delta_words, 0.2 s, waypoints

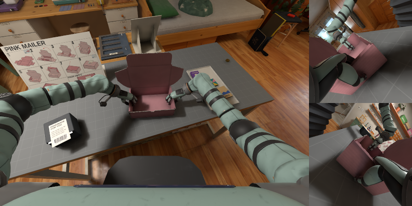R 103 612 398, -16 99 -1, -98 -16 -7, 4, tips 13 35 103, 18 51 105, 3 52 104. L -132 594 377, 8 100 1, -99 8 -8, 4, tips 13 -33 102, 19 -49 103, 4 -49 102. Base. Head 0 55. Camera 626, 0 84 55, 100 0 0

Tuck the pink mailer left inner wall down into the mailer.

R down 8 tipaway 0 close 4t503523488i499484494m500496499 L down 3 away 2 tipright 1 close 4t502478490i498514495m500506499 B500500500
